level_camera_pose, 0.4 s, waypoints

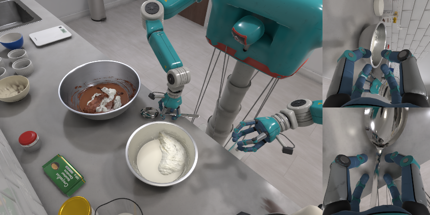R 59 698 581, -12 99 -1, 62 8 78, 47, tips 0 -30 123, 30 0 123, 0 30 123, -30 0 123. L 272 551 352, -89 37 -28, -4 -66 -75, 29, tips 0 21 123, 21 0 123, 0 -21 123, -21 0 123. Camera 1614, 3 75 66, 100 -4 0
R515674395488599499562508578047t500500500i500500500m500500500r500500500 L568638338411537472496434425029t500500500i500500500m500500500r500500500

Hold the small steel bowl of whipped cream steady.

R515673396487599499565509576047 L568638338411537472496434425030t500500501i501500501m500499501r499500501
